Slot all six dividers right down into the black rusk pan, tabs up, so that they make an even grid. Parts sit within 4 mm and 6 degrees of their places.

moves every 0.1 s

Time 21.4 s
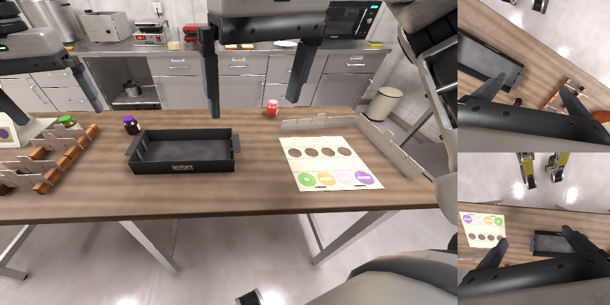C544 R514529307500600500406500466110e576507321 L427542322500600500406500466110e396502258 E480544

hold
R500501500 L500499500
Re501498500 L500495500e500495500
Re503495501 L500490500e500490500
Re503494501 L500487500e500486500
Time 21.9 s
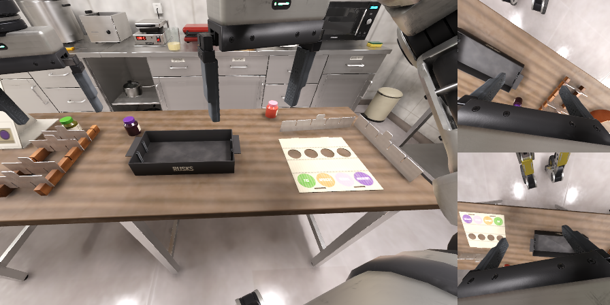C544 R514531307500600500406500466110e577508321 L427542322500600500406500466110e396502258 E480544

Re504493501 L500485500e500485500
Re504492501 L500483500e500483500
Re504491502 L500482500e500482500
Re504491501 L500483500e499482500
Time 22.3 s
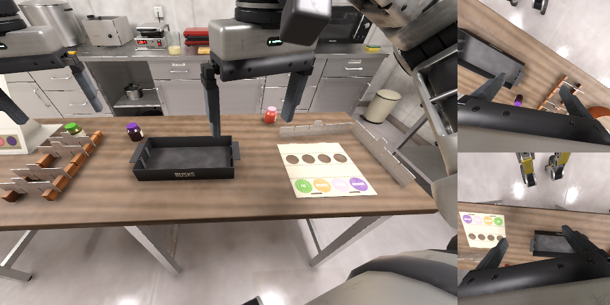C544 R514539307500600500406500466110e578512321 L427542322500600500406500466110e397502258 E480544

R500500500e503492501 L500485500e500484500
Re502494501 L500488500e500488500
R500499500 L500492500e500492500
L500496500
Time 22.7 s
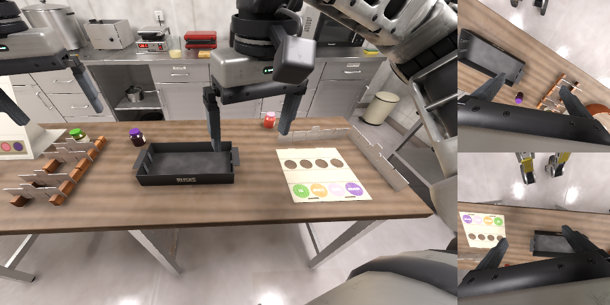C544 R514545307500600500406500466110e579515322 L427542322500600500406500466110e396503258 E480544

hold
hold
hold
B503500499
B514500498
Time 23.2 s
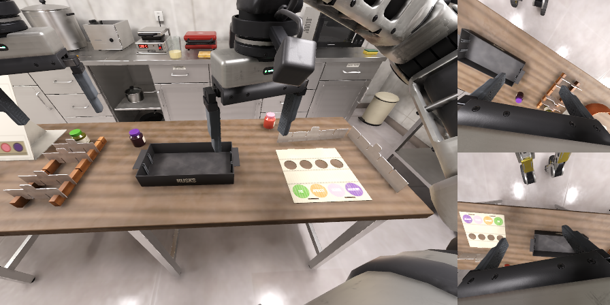C544 R514544307500600500406500466110e579515322 L426542322500600500406500466110e396502258 E480544

B528500495
B537500494
B534500494
R500500500 B520500496
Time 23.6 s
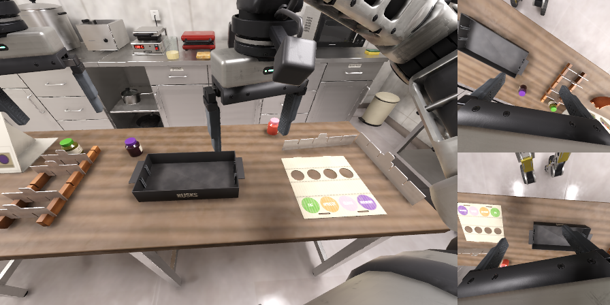C545 R514545307500600499406500466110e580515320 L427543322500600500406500466110e397502256 E480544

hold
hold
hold
hold
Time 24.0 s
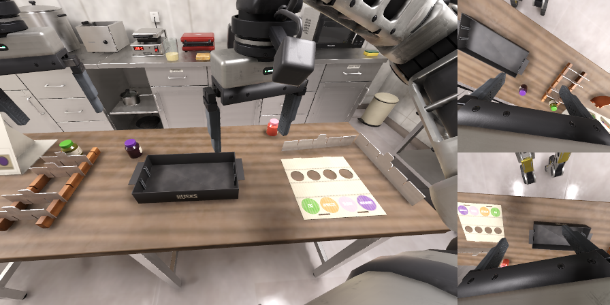C544 R514544307500600500406500466110e579515322 L427542322500600500406500466110e396502259 E480544

hold
hold
R501501501500501500496 L500501498
R506504506500504500500e510498496 L498506491
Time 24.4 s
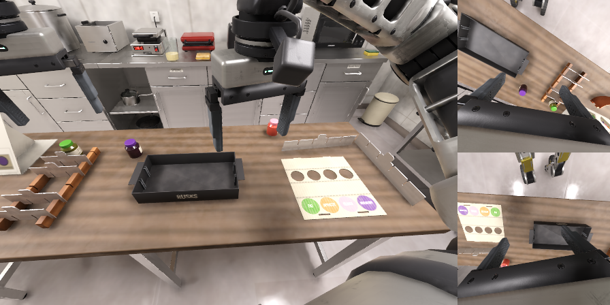C544 R514545308500600500406500467106e580515322 L426543322500600500406500466110e396502258 E480544

R512509513500509500491e521496491 L495512482
R521515522500516500500e532497485 L491519468
R529521530500522500489e537507483 L487526456
R534524536500525500500e537515482 L485529449
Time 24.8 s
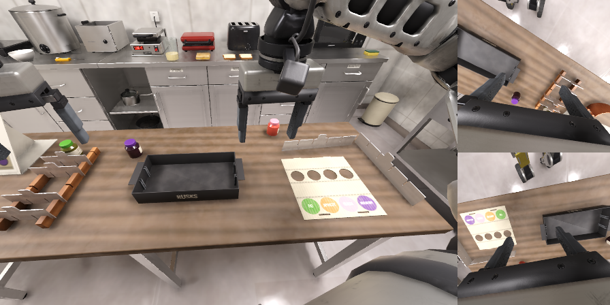C544 R524552318500600499400500493086e592516316 L422552306500600501406500466110e387507247 E480544

R536527539500527500490e534517481 L485530445
R537528540501528500500 L485529443
R538527540501528500491 L485527442
R538527540500528500500 L485524445
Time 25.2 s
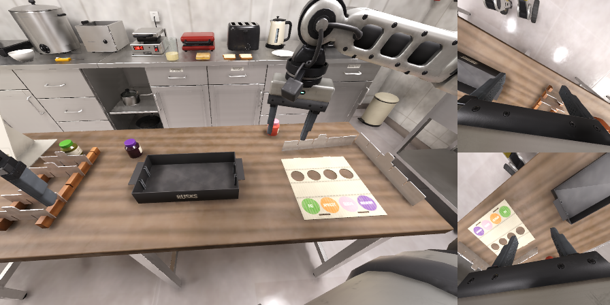C544 R539563333500600500405500530067e605523308 L416563285500600501406500466110e378516223 E480544

R537527540500529500493 L486520450
R537527541501529499500 L489515462
R538527541501528499493 L493509476
R538528541501528500500 L497504489
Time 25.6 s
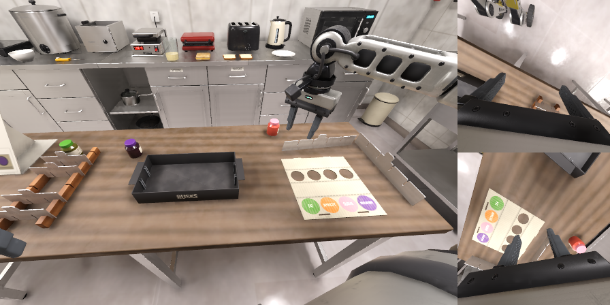C544 R558576353500600500429500571053e610527304 L411570267500600501406500466110e377524205 E480544

R537528541501528500494 L499501497
R537528541500528500500
R536527541500528500495e491503510
R533525538501526500500
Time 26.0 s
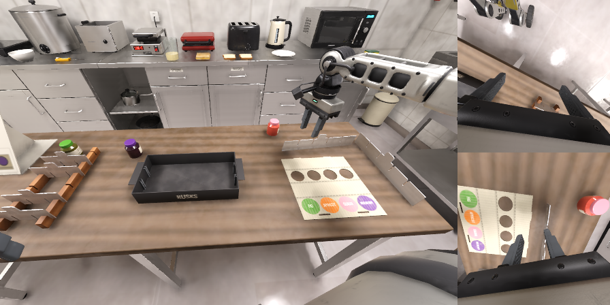C544 R574589370500600499465501594042e608530306 L411570267500600500406500466110e377524204 E480544

R529522534501523500500
R521516524501517500500
R512509516501510500500
R504504508501505500500
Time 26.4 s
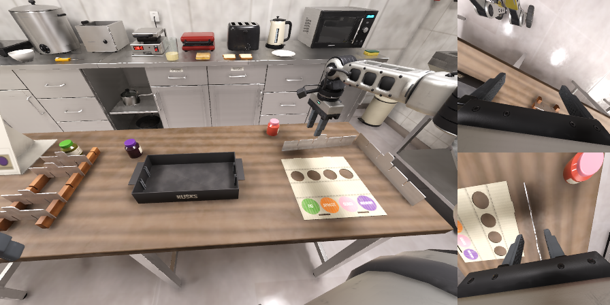C544 R583595379500600499486500599042e603532310 L411570267500600500406500466110e377524204 E480544

R501502504
R500501502501501499500
hold
R499499500500500500500
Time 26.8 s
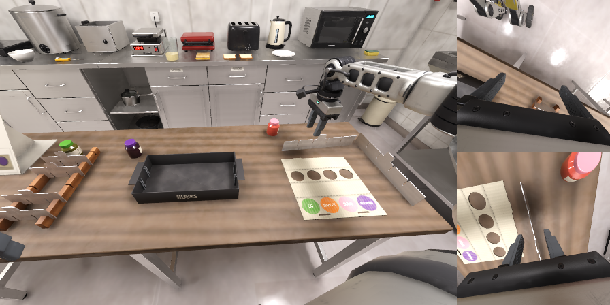C544 R583595380500600500488500599042e602532310 L411570267500600500406500466110e377524204 E480544

hold
hold
R500500500
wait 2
R505505500500500500493
R509511500500500500485
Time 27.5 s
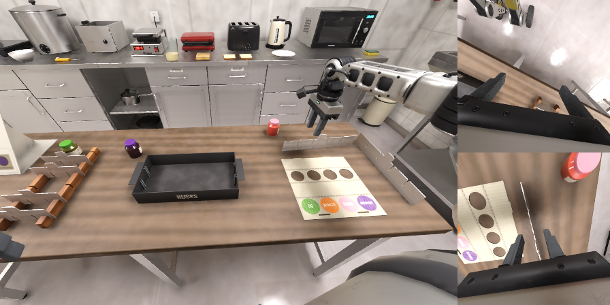C544 R583595380500600500487500599041e602533310 L411570267500600500406500466110e377524204 E480544

R514516501
R517518501500500500491
R518519501
R517519501500501500496
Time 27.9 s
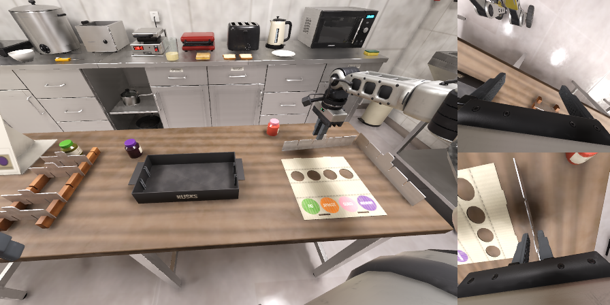C544 R590603380500600500488500599018e602535310 L411570267500600500406500466110e377524204 E480544

R513516501
R509511501
R505505500
R502501500
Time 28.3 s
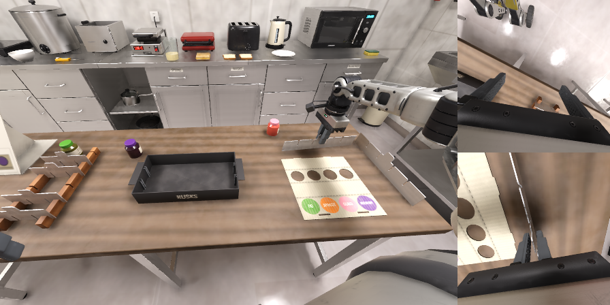C544 R595608380500600500488500599014e602537310 L411570267500600500406500466110e377524204 E480544

hold
R500500500500500500486
hold
hold
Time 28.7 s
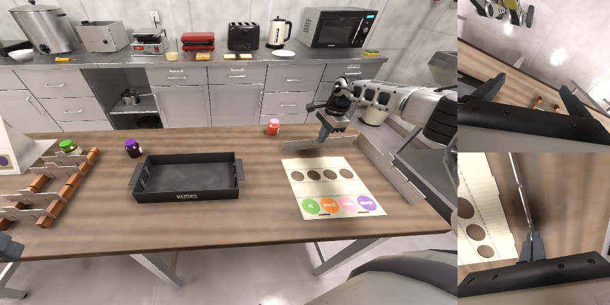C544 R595608380500600500488500599001e602537310 L411570267500600500406500466110e377524204 E480544

hold
hold
hold
R500490500
R500478500
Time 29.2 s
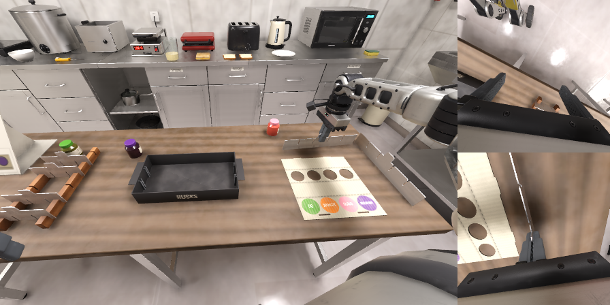C544 R595606380500600500488500599001e602537310 L411570267500600500406500466110e377524204 E480544

R500462500
R498451500
R490446497
R480451493
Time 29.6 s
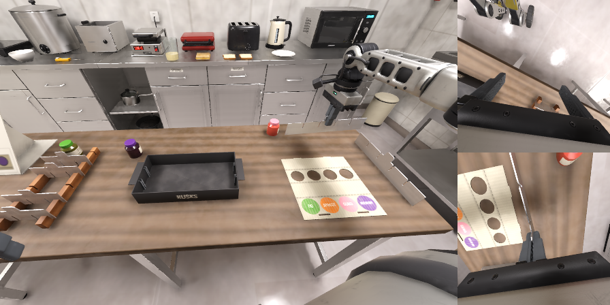C544 R592585379500600500488500599001e605530308 L411570267500600500406500466110e377524204 E480544

R462469489500501499500
R447488484
R440497482e493496506
R439498482499501499500e489494508
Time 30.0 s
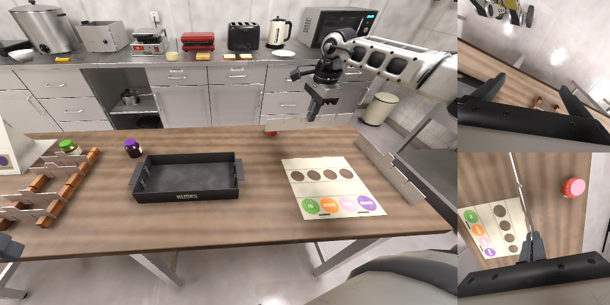C544 R569579373502600500489500599001e604527309 L411570267500600500406500466110e377524204 E480544

R439498482e484498513
R439499481500501500500e482501514
R439500481500501500500e478499515
R440500482500501499500e471498518
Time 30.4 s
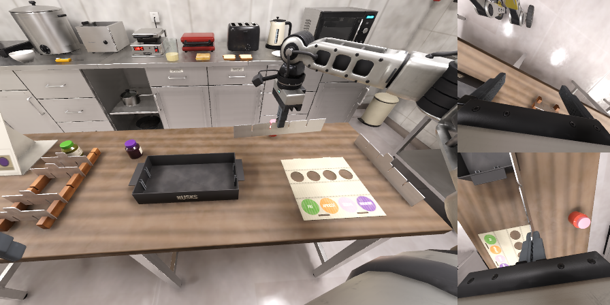C544 R546579366503600501491500600001e596527315 L411571267500600500406500466110e377524204 E480544

R440500482500501499500e466498519
R439500482500501500500
R440501482500501500500
R440502482500501499500
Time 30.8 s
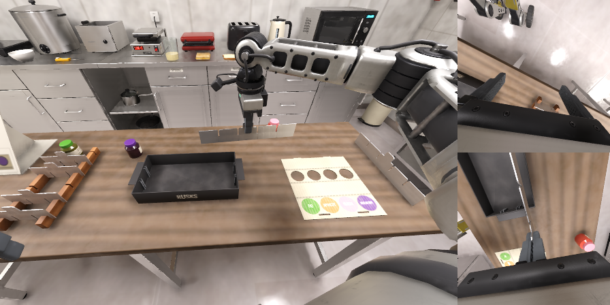C544 R516579357505600500493500600001e580526323 L411570267500600500406500466110e377524204 E480544

R440502482500501499500
R440503482
R444503483500501500500
R451502485
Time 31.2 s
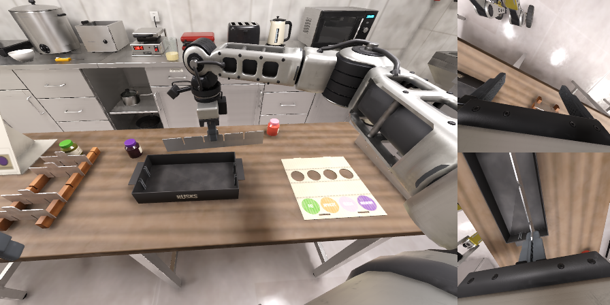C544 R491580350506600500494500600001e559527327 L411570267500600500406500466110e377524204 E480544

R464501489500501500500
R478501493
R490500497
R496500499
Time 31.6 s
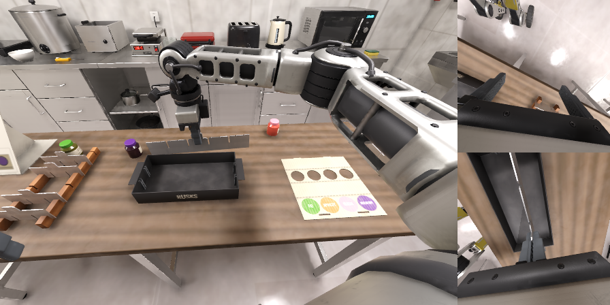C544 R482580347506600500495500600001e548527327 L411570267500600500406500466110e377524204 E480544

hold
hold
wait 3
R493506500
R486512499
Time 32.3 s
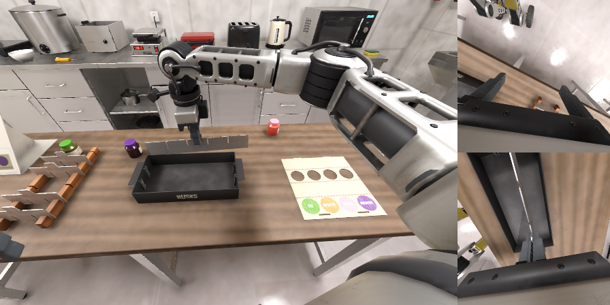C544 R481581347506600500495500600001e547527327 L411570267500600500406500466110e377524204 E480544

R481518498
R479520498
R485519498
R493514499
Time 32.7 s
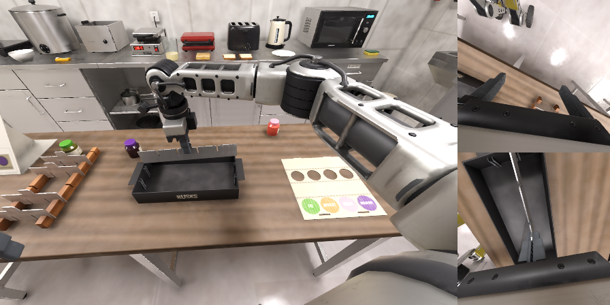C544 R473590346506600500495500600001e539531325 L411570267500600500406500466110e377524204 E480544

R497511500
R498509500
R498508500
R498507500
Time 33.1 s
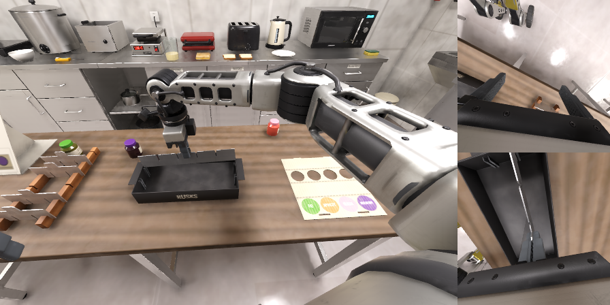C544 R472594346506600500495500600001e538534325 L411570267500600500406500466110e377524204 E480544

R498507500
R498508500
R499509499500500502500
R500510499500500504500
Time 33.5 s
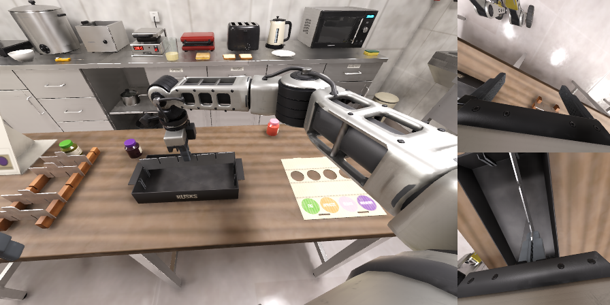C544 R472597346506600500495500600001e537535325 L411570267500600500406500466110e377524204 E480544

R500513500500500505500
R500515500500500504500
R500516500
R500516500
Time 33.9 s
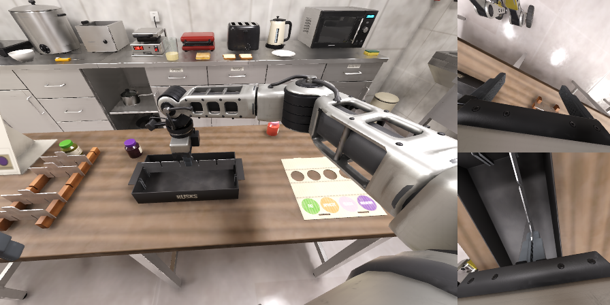C544 R472604346500600500495500600001e541539325 L411570267500600500406500466110e377524204 E480544

R500512500
R500508500
R500504500
hold
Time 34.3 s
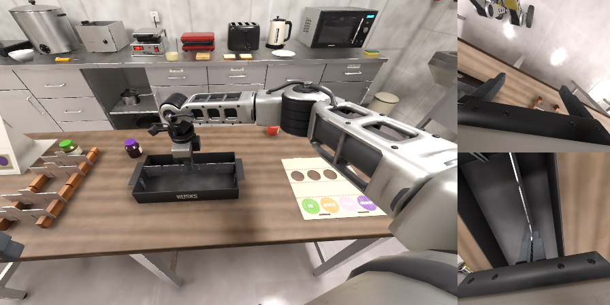C544 R472607346500600500495500600001e540541325 L411570267500600500406500466110e377524204 E480544

hold
R500501500500500500514
R500500500
hold
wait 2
